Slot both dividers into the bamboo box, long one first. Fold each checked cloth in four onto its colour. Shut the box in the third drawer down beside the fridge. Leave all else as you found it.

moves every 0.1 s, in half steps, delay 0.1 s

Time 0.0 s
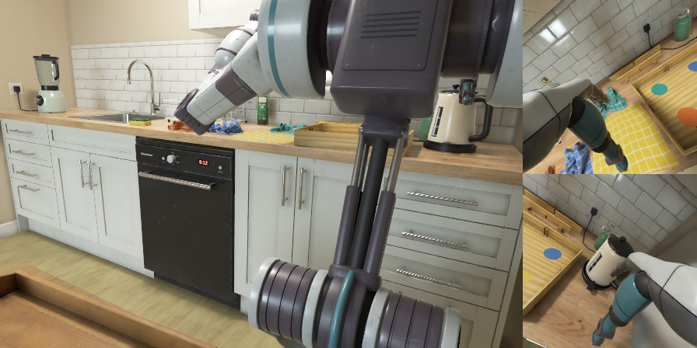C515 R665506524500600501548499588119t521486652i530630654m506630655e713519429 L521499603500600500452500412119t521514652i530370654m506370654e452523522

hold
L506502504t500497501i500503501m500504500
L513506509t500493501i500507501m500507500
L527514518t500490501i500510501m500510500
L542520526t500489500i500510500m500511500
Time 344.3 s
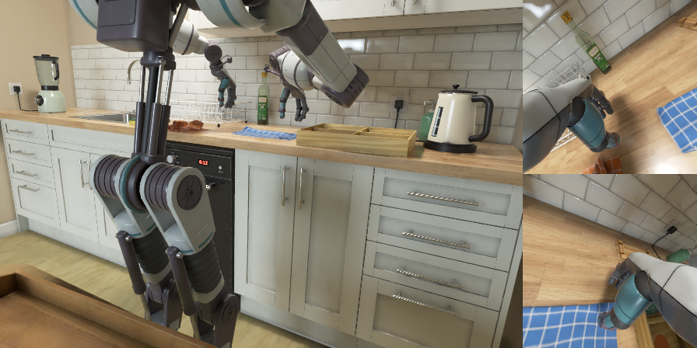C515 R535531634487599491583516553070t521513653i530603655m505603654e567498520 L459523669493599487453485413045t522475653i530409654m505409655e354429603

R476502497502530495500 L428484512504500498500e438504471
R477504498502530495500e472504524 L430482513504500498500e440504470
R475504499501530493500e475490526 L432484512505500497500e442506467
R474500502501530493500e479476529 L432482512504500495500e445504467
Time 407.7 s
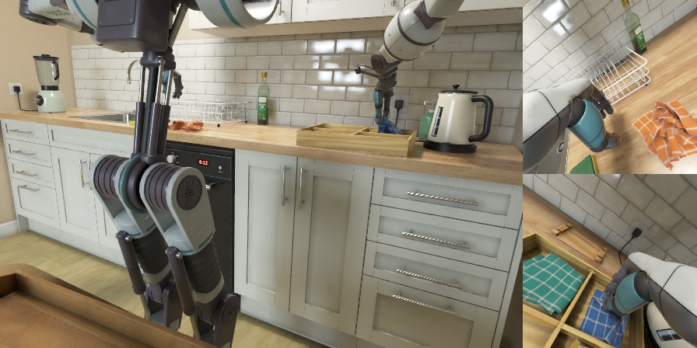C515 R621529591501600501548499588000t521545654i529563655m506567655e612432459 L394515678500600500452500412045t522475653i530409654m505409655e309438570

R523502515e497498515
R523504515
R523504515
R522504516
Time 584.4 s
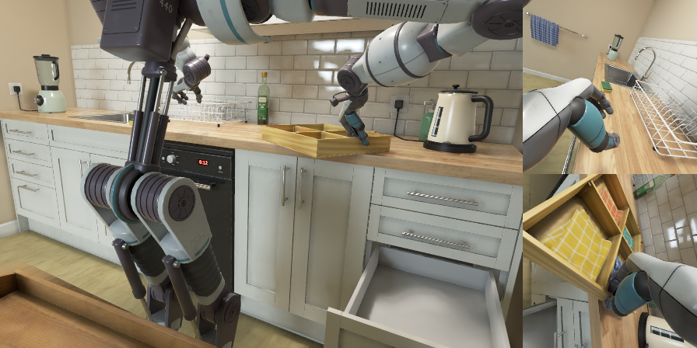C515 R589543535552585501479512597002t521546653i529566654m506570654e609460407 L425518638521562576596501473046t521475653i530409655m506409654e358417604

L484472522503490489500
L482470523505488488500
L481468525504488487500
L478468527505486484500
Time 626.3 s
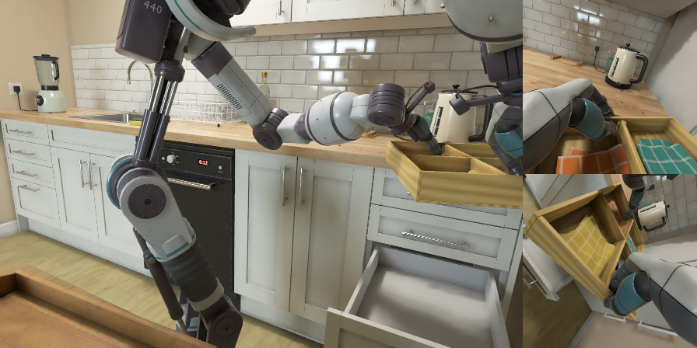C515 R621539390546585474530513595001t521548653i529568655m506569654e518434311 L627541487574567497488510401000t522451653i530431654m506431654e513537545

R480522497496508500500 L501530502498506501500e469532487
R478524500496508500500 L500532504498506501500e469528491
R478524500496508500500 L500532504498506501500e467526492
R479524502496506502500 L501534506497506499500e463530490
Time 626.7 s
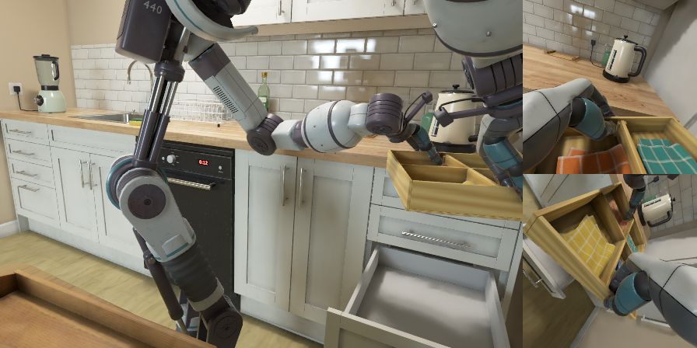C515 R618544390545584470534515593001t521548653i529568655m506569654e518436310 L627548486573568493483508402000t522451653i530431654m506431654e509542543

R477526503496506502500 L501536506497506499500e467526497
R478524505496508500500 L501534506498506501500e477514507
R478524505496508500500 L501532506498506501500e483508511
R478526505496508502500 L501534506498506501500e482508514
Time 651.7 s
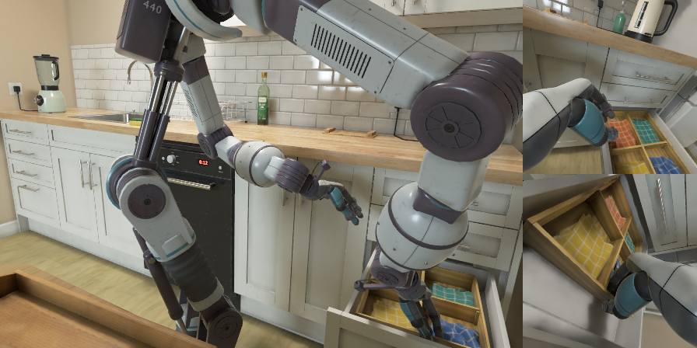C515 R613650430536585461557513581014t521540653i530575655m506575654e571506363 L577597495567569472460501408021t522463654i530422655m506421654e460553574

R495476503
R495478503
R495476503
R492474502502500499500
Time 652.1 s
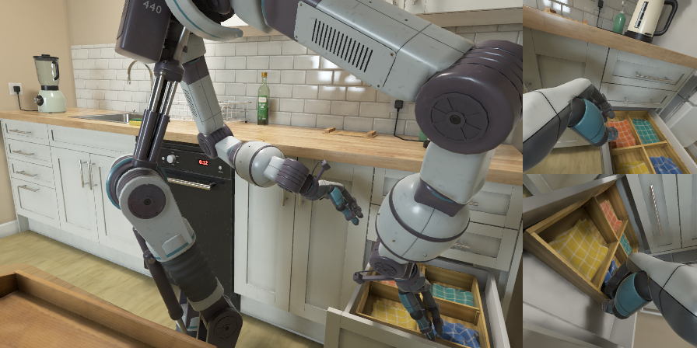C515 R612644430536585461557513581014t521540653i530575655m506575654e571502359 L577597495567569472460501408021t522463654i530422655m506421654e460553574

R487470500504498500500e499478480
R477466498507498501500e496472475
R471458497509498500500
R464454496512498501500
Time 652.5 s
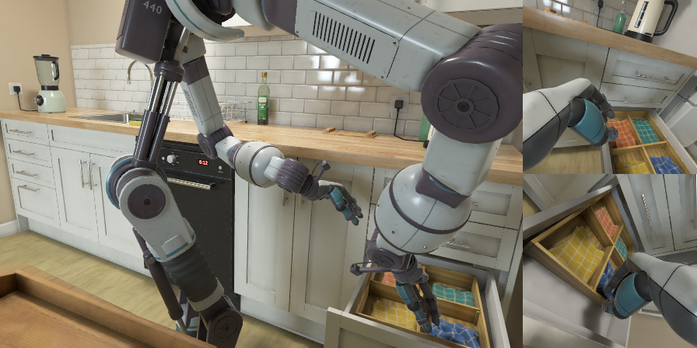C515 R609638430537586464557510582014t521540653i530575655m506575654e571498356 L577597495567569472460501408021t522463654i530422655m506421654e460554574

R461454493513496503500
R461452493513496503500
R459452494514496502500
R459454494514496502500
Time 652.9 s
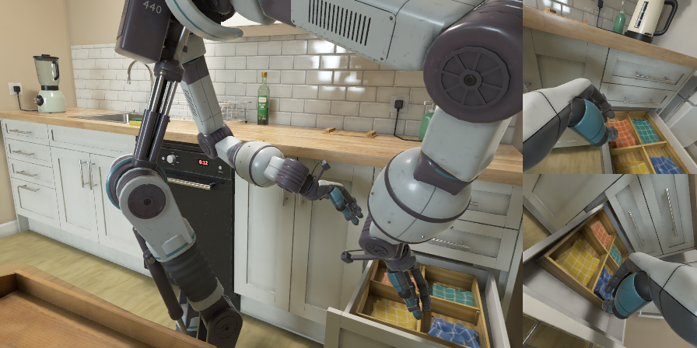C515 R600627430536589474554502584014t521540653i530575655m506575654e565489344 L577597495567569472460501408021t522463654i530422655m506421654e460553574

R461456493512496501500
R464460496512496501500
R473472496510498502500
R485482497
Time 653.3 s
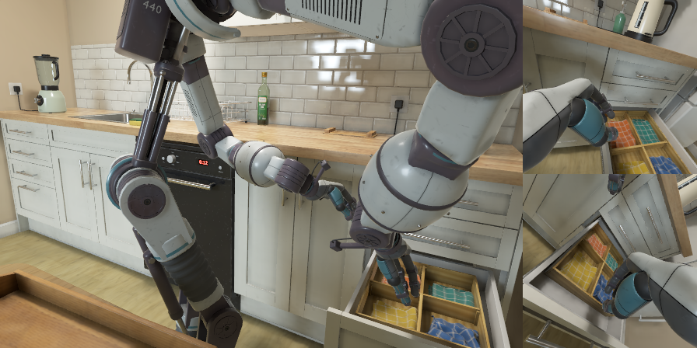C515 R592618429537591482552496585014t521540653i530575655m506575654e560484338 L577597495567569472460501408021t522463654i530422655m506421654e460553574

R493492499503500501500
hold
hold
hold
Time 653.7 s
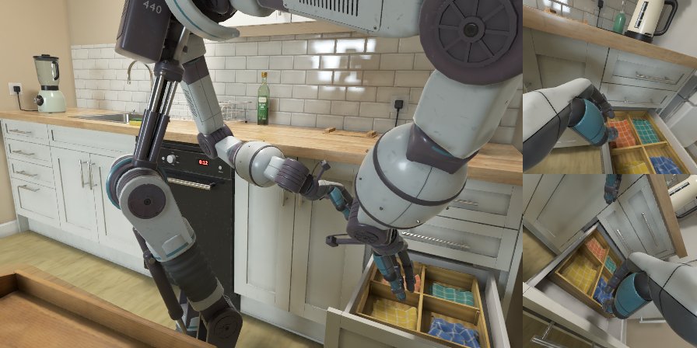C515 R590616429536592485552494585014t521540653i530575655m506575654e559482336 L577597495567569472460501408021t522463654i530422655m506421654e460553574

R493502495502500499500t500504500i500496500m500497501 L496502500
R482502491504498500500t500506500i500494500m500496501e498494496 L489504501
R466504482504498500500i500494500m500495500 L479508504
R456504475507498501500t500505500i500494500m500494500 L473512505
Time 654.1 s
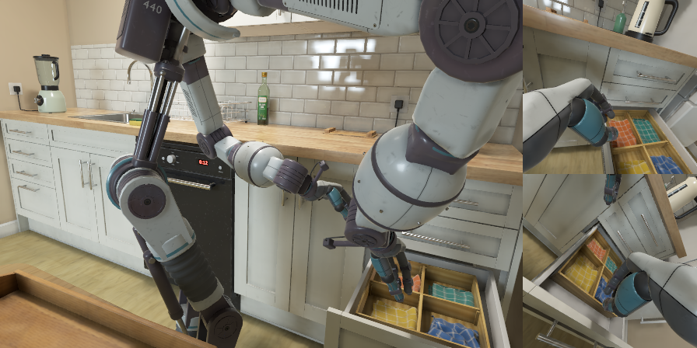C515 R587616427536592487551492586007t521545654i530571655m506572655e559481335 L576598495567569472460501408021t522463654i530422655m506421654e459553574

R446508469510498502500t500505500i500494500m500494500 L469516505
R443508468512496501500t500505500m500495500 L466516504
R442508469512496501500t501507498i500494498m500497499 L465516507
R442508469512496501500t501513496i500491497m500495498 L465516507e477496512
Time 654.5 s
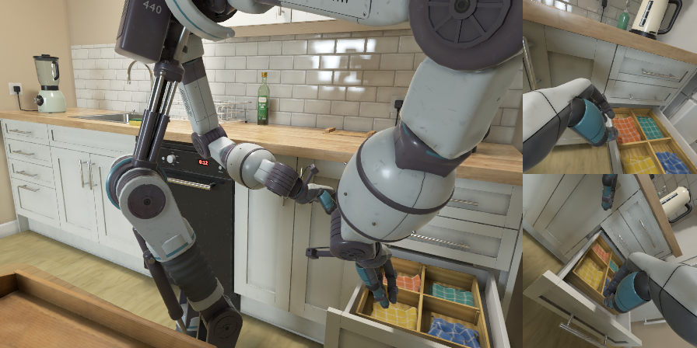C515 R576618421536593494550486586000t521550654i530566655m506565655e554480331 L569601496567569472460501408021t522463654i530422655m506421654e454554576

R443508468510498502500 L464516505e479496511
R443508468510498502500t501509497i499493497m500497499 L467516506
R443510468509496500500t501501500i499498499m500501500 L467516506
R443512468509496500500i500499499 L466516504
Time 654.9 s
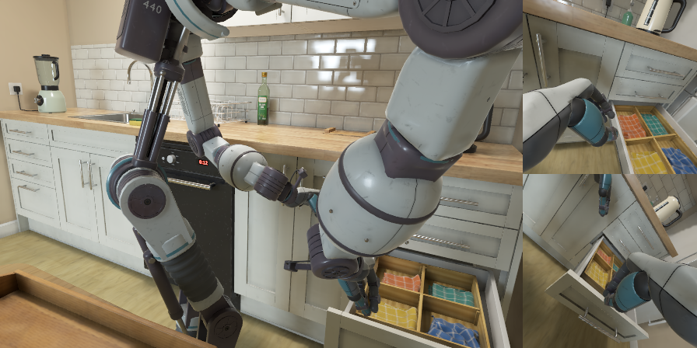C515 R563619415535594502548480585000t521552653i530565655m506563654e550478328 L562604498567569472460501408021t522463654i530422655m506421654e448553578

R451518475510498502500t500501499 L462518506
R460526482507498501500e502522508 L462518508
R475540490504498500500t500502499i500497499 L459518508
R486550498503500501500t501503499m500499500 L456520507
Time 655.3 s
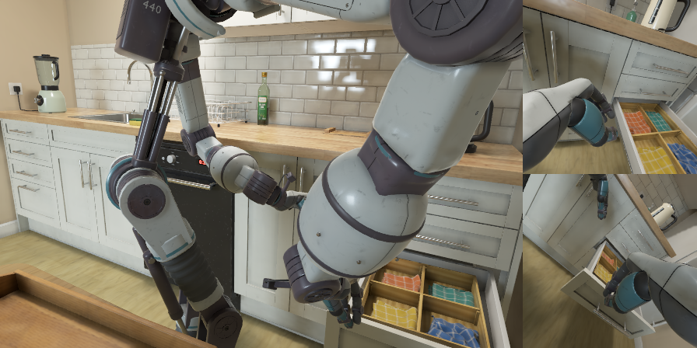C515 R553624410535593509546475585000t521551653i530566655m506564654e549481328 L553608499567569472460501408021t522463654i530422655m506421654e442553579

R492560502 L456520507e472494512
R496562505500500500500 L456520507e473492514
R499564507 L454522508e470492511
R497564508 L453522508e467494510
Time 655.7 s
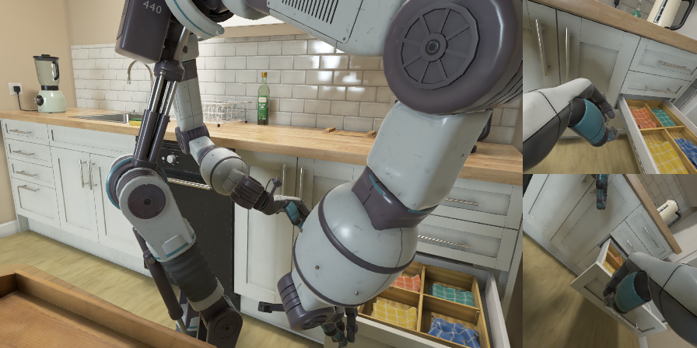C515 R552639411535593510546474585000t521551653i531565655m506563654e550495335 L542613501567569472460501408021t522463654i530422655m506421654e434551582

R496562506 L456520507
R498556505 L459520508
R500540504 L470514507
R499526503 L481508503
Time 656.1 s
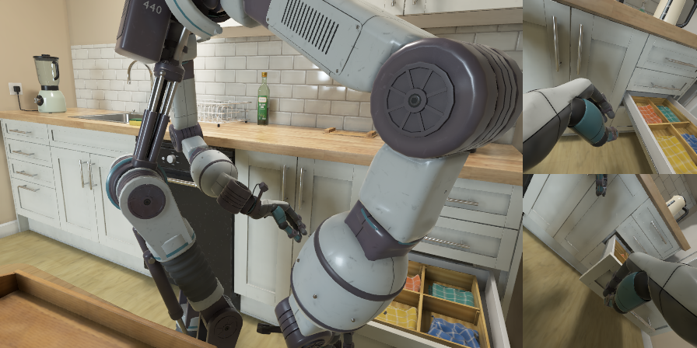C515 R552650412535593510546474585000t521551653i531565655m506563654e550503339 L534617502567569472460501408021t522463654i530422655m506421654e429551583

R500512500
L498502501
hold
hold
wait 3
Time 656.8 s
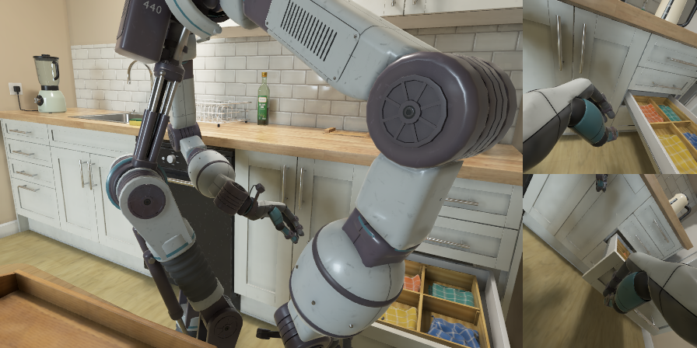C515 R552652412535593510546474585000t521551653i531565655m506563654e550506341 L533617502567569472461501408021t522463654i530422655m506421654e427550583

hold
L500502500
hold
L500500500
hold
R501500502
R502500504
R505500509
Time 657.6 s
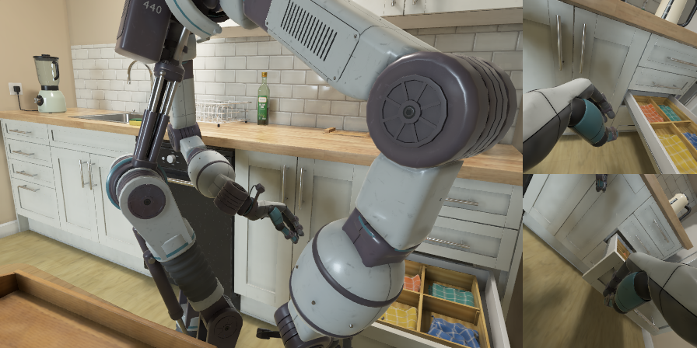C515 R552652413535593510546474585000t521551653i531565655m506563654e550506341 L533617502567569472461501408021t522463654i530422655m506421654e427550583

R507500514
R509500518t500503499
R510500520
R512500519e510504511
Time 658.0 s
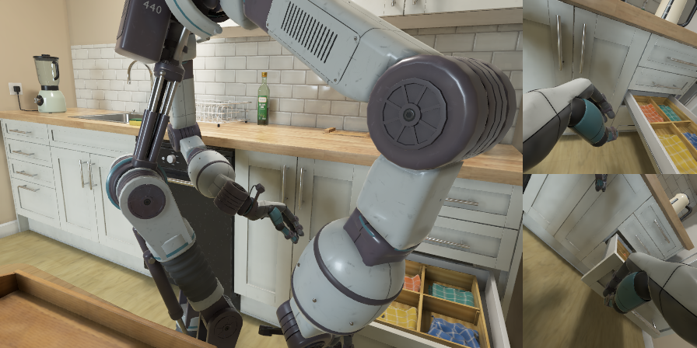C515 R553652415535593510546474585000t521551653i531565655m506563654e550507341 L533617502567569472461501408021t522463654i530422655m506421654e427550583

R512500519
R512500519
R511500521
R513500525
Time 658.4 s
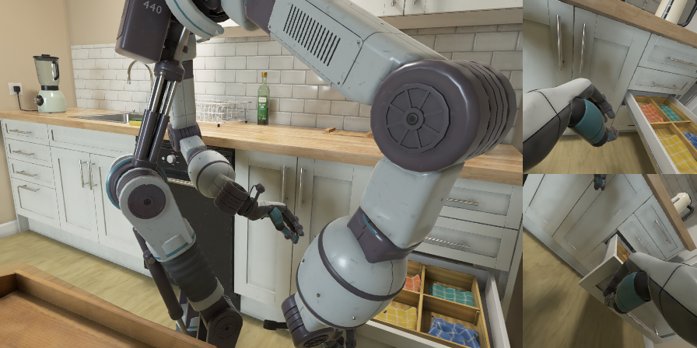C515 R555652419535593510546474585000t521551653i531565655m506563654e552507343 L533617502567569472461501408021t522463654i530422655m506421654e427550583

R516500532
R521500536
R522500538
R523500540
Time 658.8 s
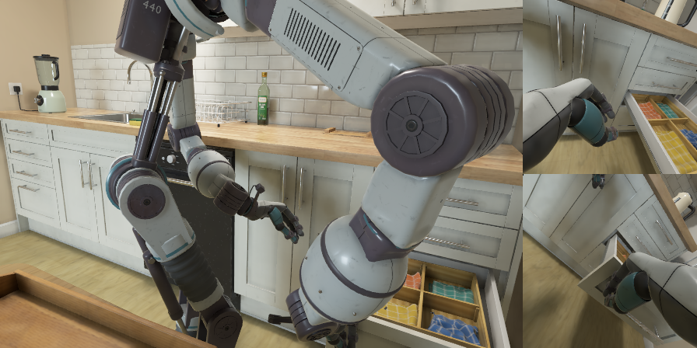C515 R558652425535593510546474585000t521551653i531565655m506561654e553509345 L533617502567569472460501408021t522463654i530422655m506421654e427550583

R523500540
R524500542e515510521
R525500544e516510523
R525500545e515510521
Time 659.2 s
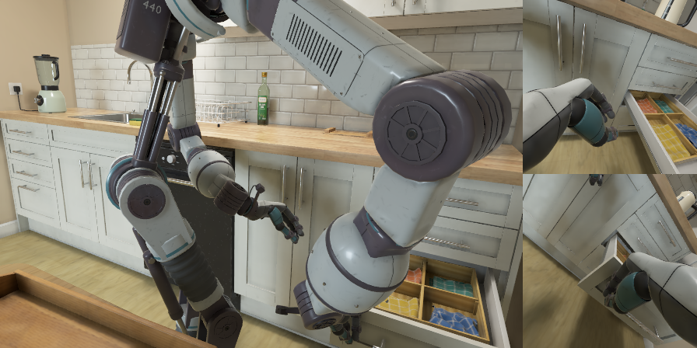C515 R563652433535593510546474585000t521551653i531565655m506561654e555511348 L533617502567569472461501408021t522463654i530422655m506421654e427550583

R525500544e513510520
R525500544e513510520
R524500542t501504499i499497499e511510521
R524502542e512510523
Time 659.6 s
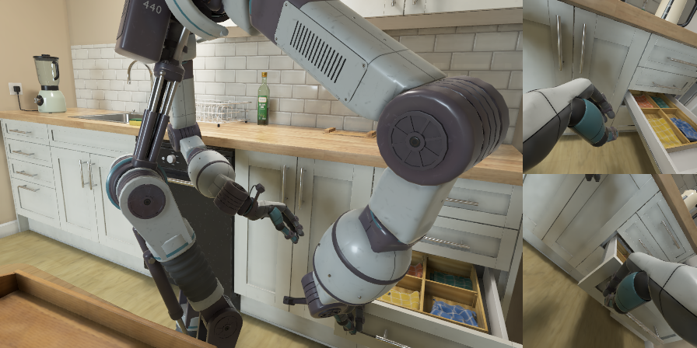C515 R567652442535593510546473585000t521551653i531565655m506561654e557513352 L533617502567569472461501408021t522463654i530422655m506421654e427550583

R524502542e514510522
R525502544t501503499i500497499
R525500544
R525498544
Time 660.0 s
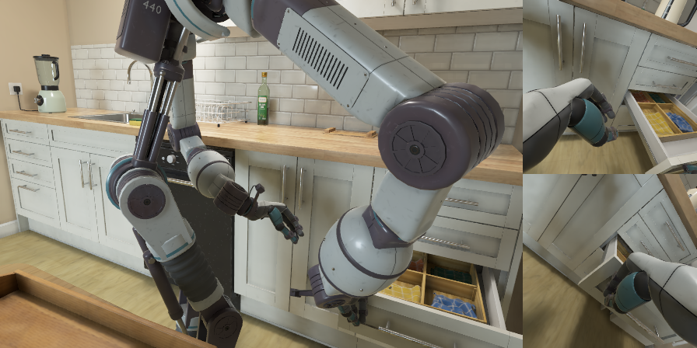C515 R572652451535593510546474585000t521551653i530565655m506562654e560516358 L533617502567569472461501408021t522463654i530422655m506421654e427550583

R525498544
R525500544
R525500544e516508528
R524500542e517508529
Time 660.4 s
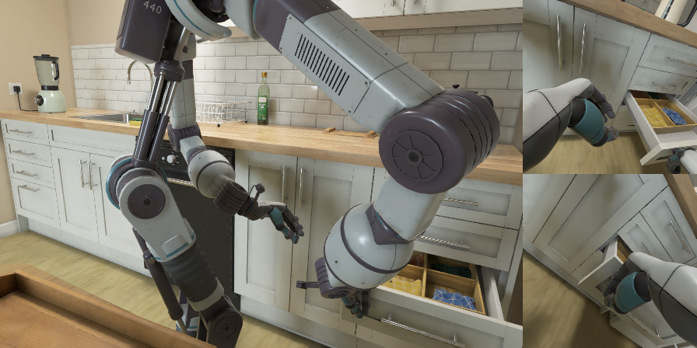C515 R577652459535593510546474585000t521551653i530565655m506561654e561518361 L533617502567569472461501408021t522463654i530422655m506421654e427550583

R524500542e515508528
R524500542e512508528
R525500544t500503499e513508529
R525500544e513508529
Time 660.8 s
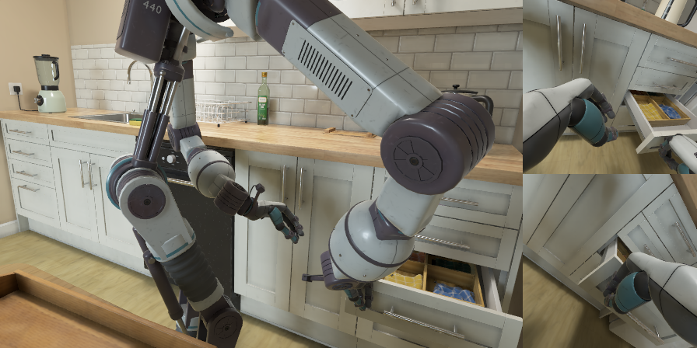C515 R581652467535593510546474585000t521551653i530565655m506561654e564519367 L533617502567569472461501408021t522463654i530422655m506421654e427550583

R525500544e513508529
R524500542e513508529
R524500542e514508531
R525500544e514508531
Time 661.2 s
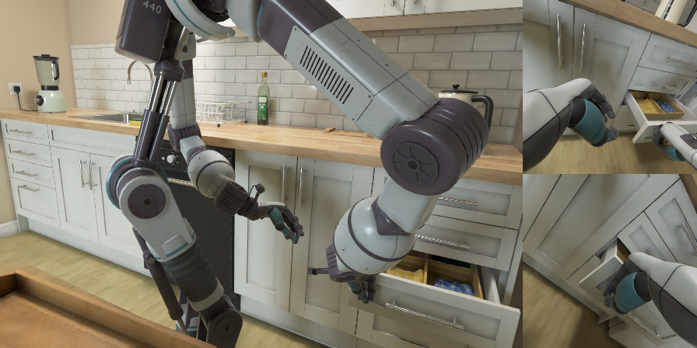C515 R586652476535593510546474585000t521551653i530565655m506561654e567522374 L533617502567569472461501408021t522463654i530422655m506421654e427550583

R525500544e515508533
R525500544
R525500544
R524500542
